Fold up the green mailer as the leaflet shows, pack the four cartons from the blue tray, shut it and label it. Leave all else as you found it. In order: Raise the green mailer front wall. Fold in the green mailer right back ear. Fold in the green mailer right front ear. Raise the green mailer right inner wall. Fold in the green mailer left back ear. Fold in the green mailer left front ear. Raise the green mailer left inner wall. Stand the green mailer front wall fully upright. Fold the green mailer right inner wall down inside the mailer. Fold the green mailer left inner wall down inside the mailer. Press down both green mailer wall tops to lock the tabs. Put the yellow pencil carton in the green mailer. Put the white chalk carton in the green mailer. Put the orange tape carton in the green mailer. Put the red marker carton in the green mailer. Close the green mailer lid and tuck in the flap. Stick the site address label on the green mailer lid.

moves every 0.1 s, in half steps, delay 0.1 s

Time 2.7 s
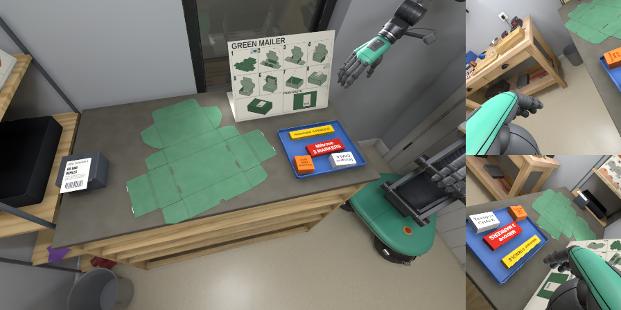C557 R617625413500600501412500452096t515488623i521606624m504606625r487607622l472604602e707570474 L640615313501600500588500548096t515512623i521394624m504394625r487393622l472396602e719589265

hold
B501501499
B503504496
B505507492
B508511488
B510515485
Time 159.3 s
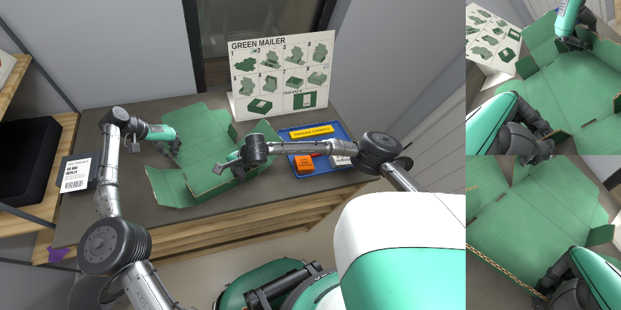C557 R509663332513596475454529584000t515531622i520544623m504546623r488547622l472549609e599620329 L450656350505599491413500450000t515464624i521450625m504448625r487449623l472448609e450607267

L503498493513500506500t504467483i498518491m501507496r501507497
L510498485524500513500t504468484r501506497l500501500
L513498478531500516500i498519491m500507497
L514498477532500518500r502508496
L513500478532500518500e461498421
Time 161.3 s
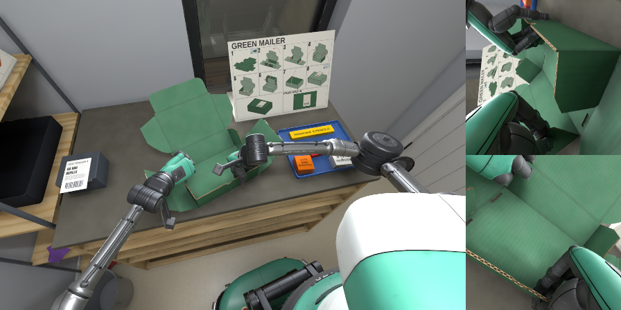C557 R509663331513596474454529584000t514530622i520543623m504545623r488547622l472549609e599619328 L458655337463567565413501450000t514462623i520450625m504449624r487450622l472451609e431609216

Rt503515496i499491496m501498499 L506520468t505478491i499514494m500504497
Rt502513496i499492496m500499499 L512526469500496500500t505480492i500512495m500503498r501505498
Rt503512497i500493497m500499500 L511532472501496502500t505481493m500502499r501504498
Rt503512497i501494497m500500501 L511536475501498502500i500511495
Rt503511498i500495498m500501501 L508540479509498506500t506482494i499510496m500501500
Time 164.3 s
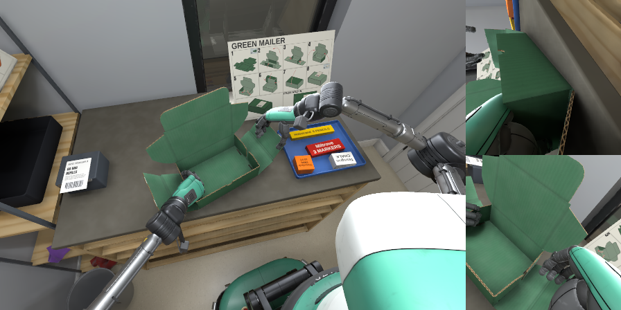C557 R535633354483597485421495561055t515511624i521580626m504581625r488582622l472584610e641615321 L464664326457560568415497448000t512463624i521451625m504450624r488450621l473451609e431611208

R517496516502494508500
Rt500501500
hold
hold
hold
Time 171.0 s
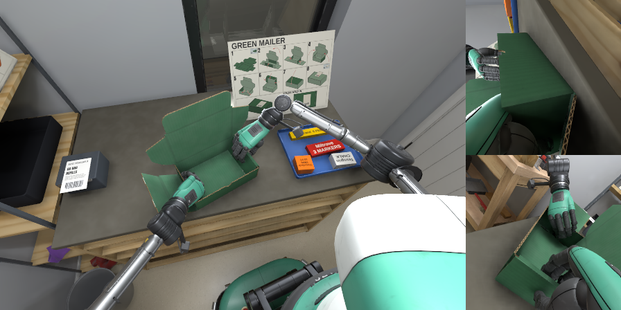C557 R517659351485598491418482446013t516540620i521568625m504568625r487567623l472566610e611627326 L464664326455559567415496447000t514463624i521451625m504450624r488451621l474451609e431611208

R512514512489504513500t502518492i499481494m501490496l501498499
R512514512491502512500
R512516512494502509500
R511520510494504506500t502516494i500480494r501491497
R510522508
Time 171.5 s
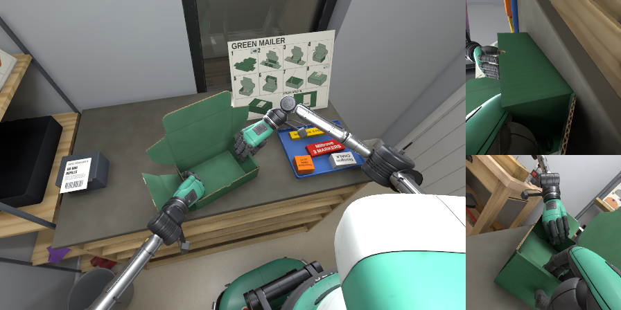C557 R517660351474595483421469448013t516541619i521568625m504569626r487568623l472567609e612630325 L464664326455559567415496447000t514463624i521451625m504450624r488451621l474451609e431611208

R510522508498504501500 Li498520490r501503499l499500500
Rt502517493i499481494m500490496r501492497l500497500
R508520509
hold
hold
R507510508
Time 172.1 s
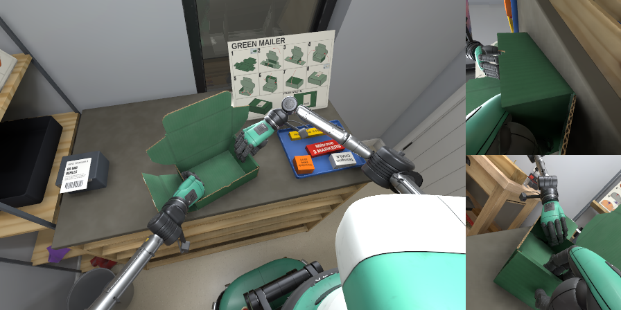C557 R517660351472594482421467448012t516542619i521569625m504569626r487569623l472568610e612631324 L464664326455559567415496447000t514463624i521451625m504450624r488451622l473451609e431611208

R507502508
R507502508r500493498
hold
hold
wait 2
R497500502502504499500t501509496i500490497m500495498r501496499l500498500
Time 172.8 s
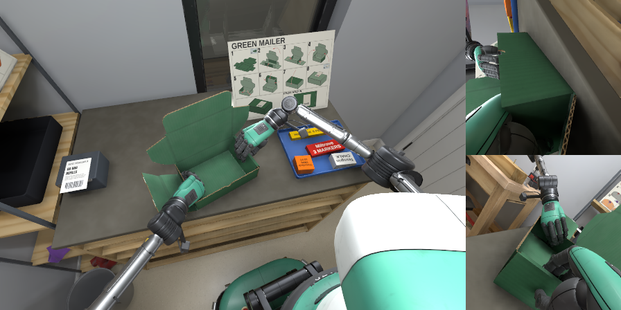C557 R518660351473595482421468448013t516541620i521569625m504569626r487569623l472568610e612631324 L464664326455559567415496447000t514463624i521451625m504450624r488451622l473451609e431611208

R487498494502504496500t500500499i500499500m500499500r500499500l500500499
R486502492509502488500t500499500i500501500m500501500r500501500l500501500
R487508494514502477500i500503500m500503500r500503500l500503500
R490516495517502471500t500501500i500503500m500504500r500504500l500503500
R490520495519500470500t500500499i500503500m500503500r500503500l500503500
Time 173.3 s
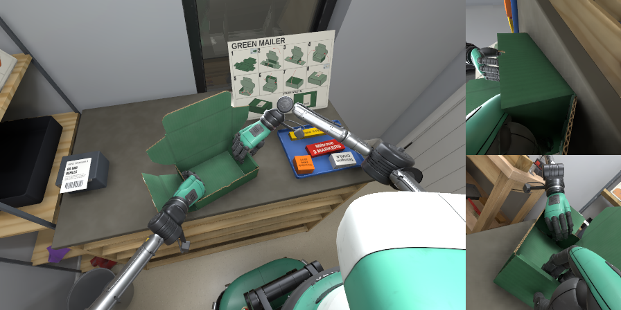C557 R516660350485598491417482448020t516536621i521571625m504571626r487571623l472570610e610628326 L464664326456559567415496447000t514463624i521450625m504450624r488451622l473451609e431611208

R490522495518500468500t500492502i500504500m500504500r500504499l500506500
R491520496517500471500t500488503i500504500r500502499e474472511
R495512499512500481500t500486503m500501499l500503500e485480507
Rr500499500
Rt500497501 Lt506472488m500505498
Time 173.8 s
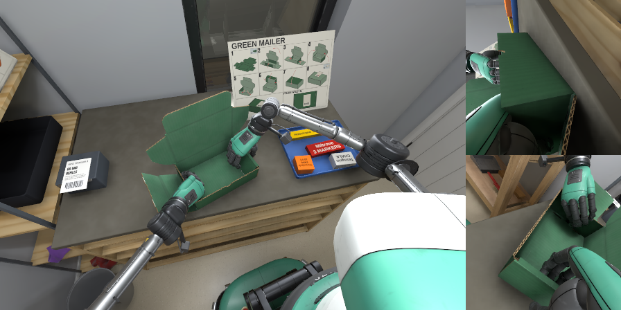C557 R515664350507600505416509447041t515520624i521577625m504576625r487574622l472576610e604622328 L464664326455559567415496447000t514463624i521451625m504450624r488451622l473451609e431611208

Rm500498500l500499500
Ri500499500
Rt500503500i500498500m500501500
R492504495501500497500t500505500i500495500m500501500l500496500
R486506492502500496500t500505500i500498500
Rt500505500i500501500l500496500
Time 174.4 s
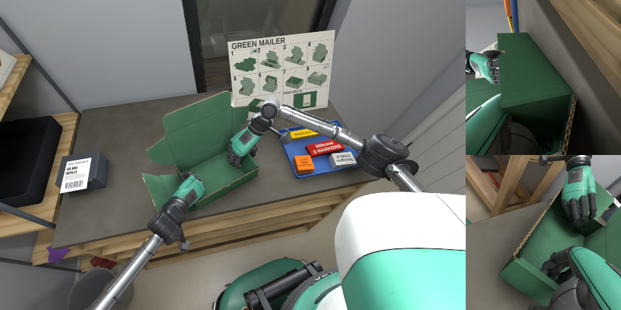C557 R515664349508600505416509447038t515523625i521575625m504577625r487574622l472574610e604622328 L464664326455559567415496447000t513463624i521451625m503451624r488451622l473451609e431611208

R499502503t499500500i499500500r500499500
R505502504t501513496i500492499m500496499r501498499l500501500
R505502504t502525491i500484497m500493498r501496499
R505500504t503532487i500480495m500491498r500495499
R502498503498500501500
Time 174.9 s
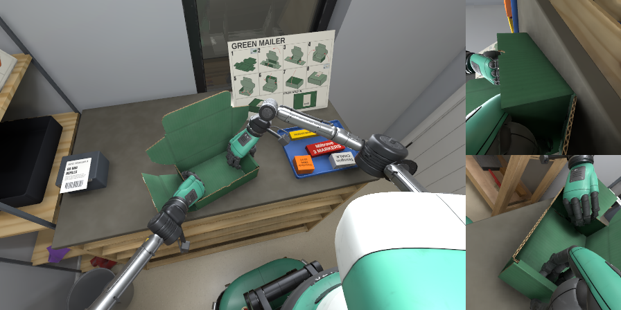C557 R515665350509599506416510447025t516532623i521571625m504572624r488571621l473572610e604622328 L464664326456559567415496447000t513463624i521450625m503451624r488451622l473451609e431611208

R505498504494500506500t503527489i499481495m500493499r500496499l500498500
R505496504491500512500i499481494m500493498l500497500
R505496504490500515500t503524490i499481494m500493498r500496500l500496500
R505496504490500515500t502522491m500494499r500498500l500497500
R502498503490500515500i499484495m500495499r500498500l500497500
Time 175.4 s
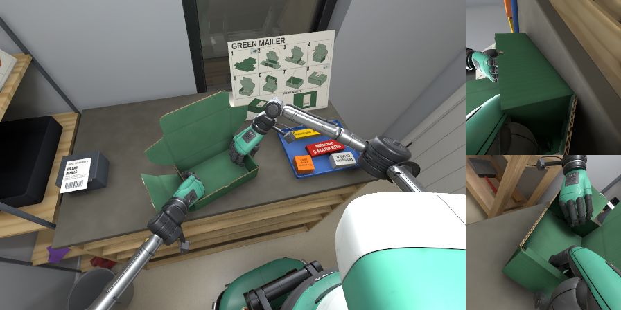C557 R517664351502600501415502447009t516541620i521564624m504565623r488566620l473569610e607624327 L464664326456559567415496447000t513463624i521450625m503451624r488452621l473451609e431611208

R501498502490500518500t502517493i499485495m500496499r500498500l500497500
R501498502490500518500t502517493i499484495m500495499l500497500
R501498502489500516500i499483494m500494498r500498500
R499498503489500513500t502519492i499482493m501493498r500497499l500497499
R500498504491500512500i499482493m501493497
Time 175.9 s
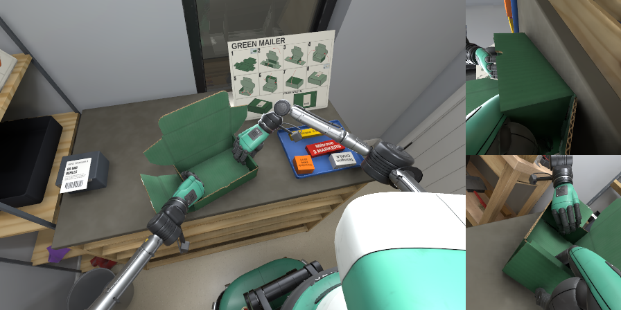C557 R517664351486599491417483447004t516543621i521562624m504562623r488563621l473566610e610629325 L464664326456559568415497447000t513463624i521450625m503451624r488452621l473451609e431611208

R502498503494502513500
R502498503495502510500t503521490l500499500 Li498521489m501505497r500501500
R500496504495502508500
hold
R499496503
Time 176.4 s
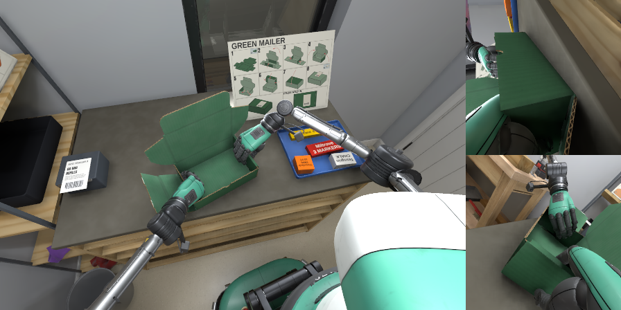C557 R517664351480597487418477447004t516542622i520561624m505561623r487562620l473566609e611630325 L464664326455559567415496447000t513463624i521450625m504451624r488451622l473451609e431611208

hold
R499496503499504503500 Lt505479491i498517492m501504498r500502499
R498500501505504492500 Lt501493498i499506498m500501500r500501500
R495504499512502481500 Lt500501500i500499500m500499500r500499500l500499500
R493508497515502475500t502520491 Lt500501500i500499500r500498500l500498500
R493510497515502475500e483474510 L496506500t501501500i500497501m500498500r500497500l500497500
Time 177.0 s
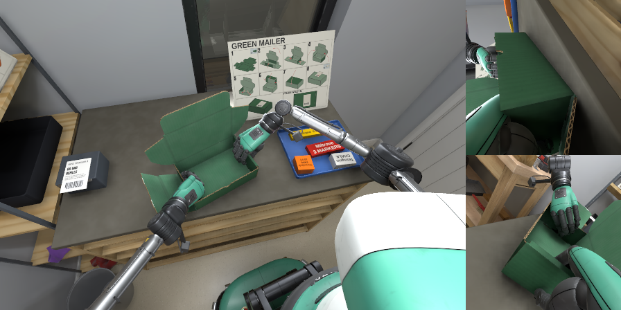C557 R517665351490599494416488447004t516543622i520561624m505562623r487562620l473564609e609627326 L464665326455559567415496447000t513466624i521450625m504450624r488451622l473451609e431611208

R495506499511500484500t502522490i500482493m500494498l500499500 L501484490498498497500t501501499i500496500m500497500r500497500l500497500
L507458481499494494500t501503499i501490499m500492500r500493500l500495500
L508448486494486487500t501509500i500486500m500488501r500487500l500488500
L505452492489478478500t501513500i500483500m500487500r500483500l499482501
L500456496486476476500t501516501i500482501m500486501r500482500l499479501
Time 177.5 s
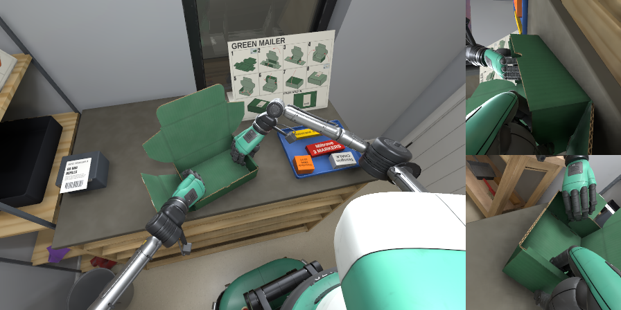C557 R516665351500600500415500447004t515542622i520560624m504561623r487562620l473563609e607624327 L465657323456565561419501441018t514472624i521438625m504439625r488439622l473440609e431608206

L498456497486476476500t501515500i500484500m500485501r500483500l499484500
L495458496487478475500t501508500m500486501l500488499
L490460492486478473500r500494500l500493499
L483464487485480472500
L476468484487484471500
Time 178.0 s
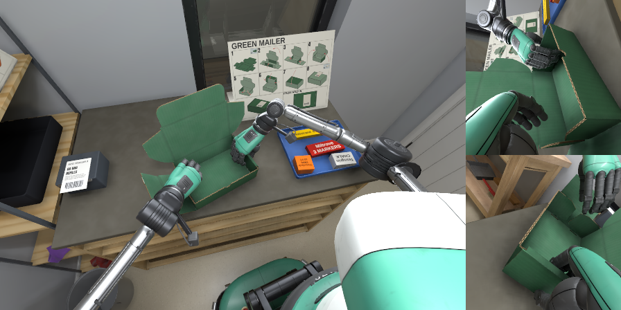C557 R516665351500600500415500447004t515542622i520560624m504561623r487562620l473563609e607624327 L465647321461580545433509426052t515488624i521420625m504420626r488420622l473418609e431605206

L469472479486486469500
L463474478488488468500
L462476479488488468500
L463476478487488466500
L463476478487488466500
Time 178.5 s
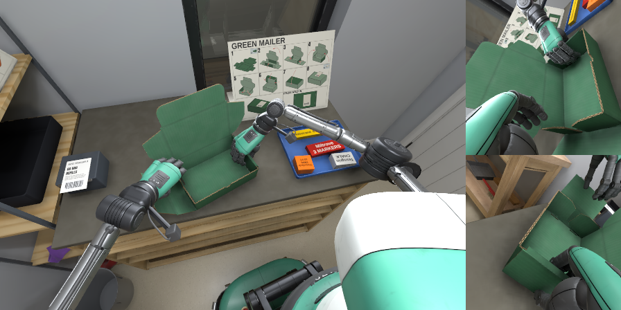C557 R516665351500600500415500447004t515542622i520560624m504561623r487562620l473563609e607624327 L457640314481593530448517416053t515488624i521420625m504419626r488419622l473417609e432601200

L463476478488488468500
L463476478488488468500
L460476477487488466500
L462478476487488466500
L466480478487490471500
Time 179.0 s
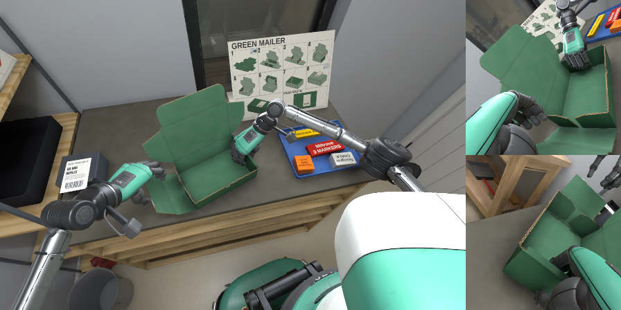C557 R516665351500600500415500447004t515542622i520560624m504561623r487562620l473563609e607624327 L448633308509598519464521409053t515488624i521420625m504419626r488419622l473417609e433598195

L478488487491494482500
L492496495
hold
Rt502522490m500493497r500498500l500499500
hold
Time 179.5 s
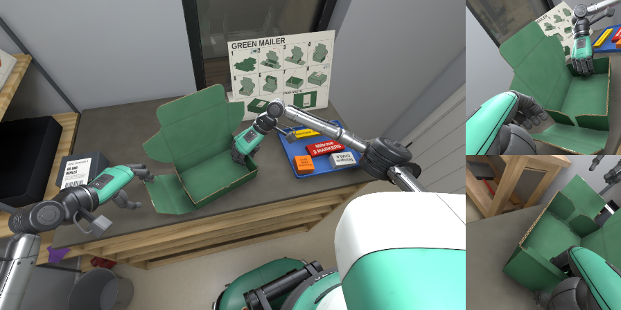C557 R516665351500600500415500447004t515542622i520560624m504561623r487561620l473562609e607624327 L444630304522597514471520406053t515488624i521420625m504419626r488419622l473417609e434598194

hold
L499500503
hold
Ri500482493r501497499l500499500
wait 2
R502506499 L471514471505500490500
R502508499 L445532444512500481500
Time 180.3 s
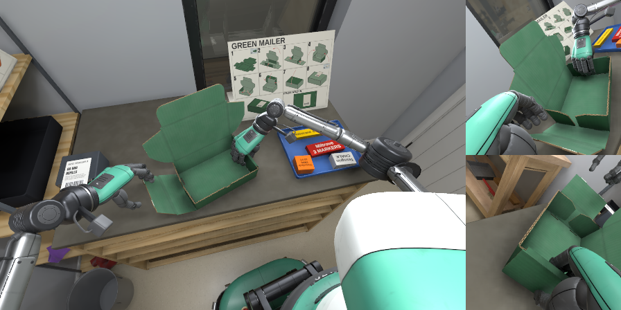C557 R516665351500600500415500447004t515542623i521560625m504561623r488561620l473561609e607624327 L444631304523596514471520407053t515488624i521420625m504419626r488419622l473417609e434598194

L447560450517500474500
L469580476517502474500
L503570505514506485500
L533542524511514496500
R503508501 L549512536513524502500
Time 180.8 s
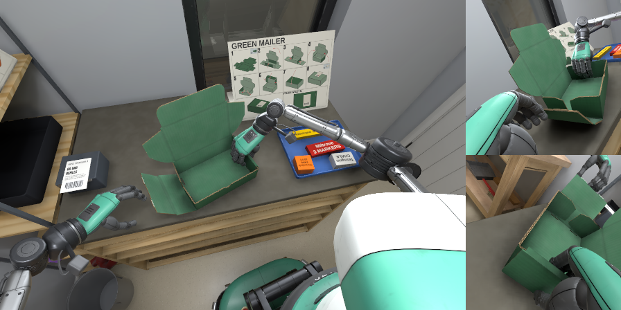C557 R516665351500600500415500447004t516541623i521560625m504560623r488560620l473561609e607624327 L437646298540588525473538411053t515488624i521420625m504419626r488419622l473417609e436596188

L552494539516530504500
L553486541520532506500
L550486540519532507500
L545490540517532509500
L543494540516532511500i500499500
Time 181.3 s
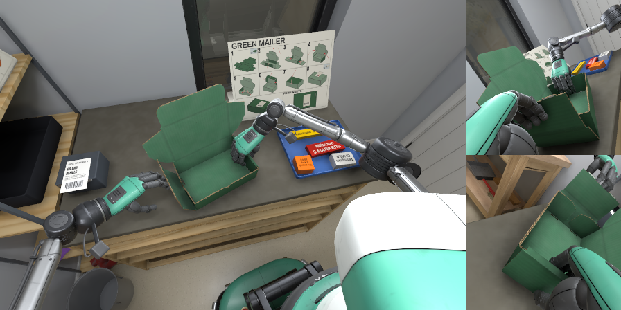C557 R516665351500600500415500447004t515541623i521560625m504560623r488561620l473561609e607624327 L452644309543586527446549432053t515488624i521420625m504419626r488419622l473417609e432603201

L543504540516532511500e491516559
L543512540517532509500e494518564
L544522539513526506500
L547532535508516505500
L540532527501506509500
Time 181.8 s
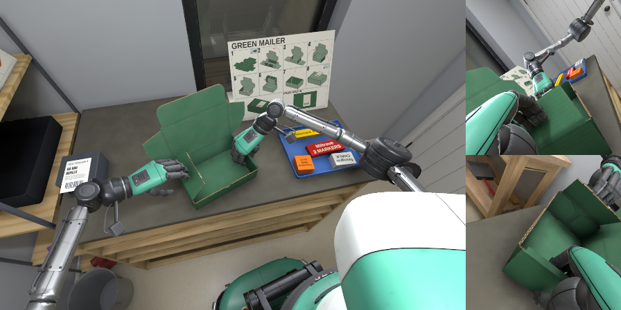C557 R516665351500600500415500447004t515541623i521560625m504560623r488560620l473561609e607624327 L464649319544586527428551454052t515488624i521420625m504421625r488419622l473417609e431609216

L530528519494502513500
L523524514488500519500
L520520514487500522500m500498500
L512512509490500515500m500498500
hold
